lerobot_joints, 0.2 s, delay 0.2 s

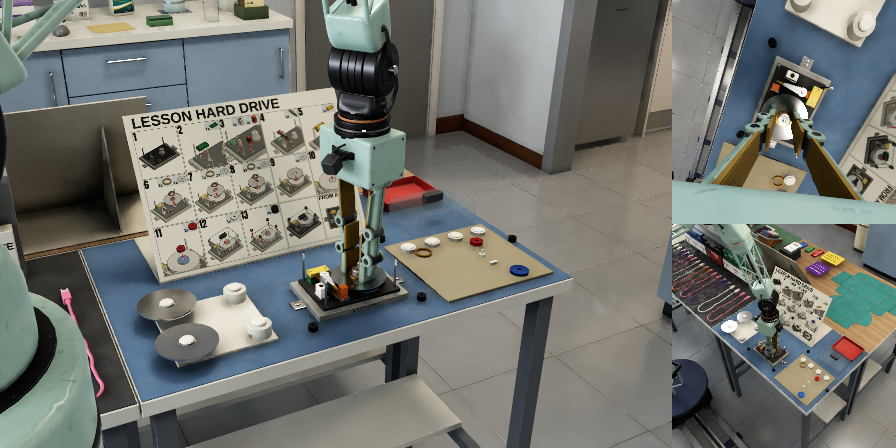R joints -12 57 106 0 17 20, 762 158 50, 0 0 -100, 14 99 0, 31. Torso joints 288. Base. Camera -110 -517 665, 69 57 -44, 64 -77 0
{"j1.pos": -12.1, "j2.pos": 57.1, "j3.pos": 106.0, "j4.pos": 0.3, "j5.pos": 17.0, "j6.pos": 20.2, "grip.pos": 17, "t1.pos": 287.6, "forward.pos": 0.0, "left.pos": 0.0, "turn_left.pos": 0.0}

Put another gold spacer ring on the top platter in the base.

{"j1.pos": -12.1, "j2.pos": 57.1, "j3.pos": 106.0, "j4.pos": 0.3, "j5.pos": 17.0, "j6.pos": 20.2, "grip.pos": 26, "t1.pos": 287.6, "forward.pos": 0.1, "left.pos": 0.0, "turn_left.pos": 0.0}
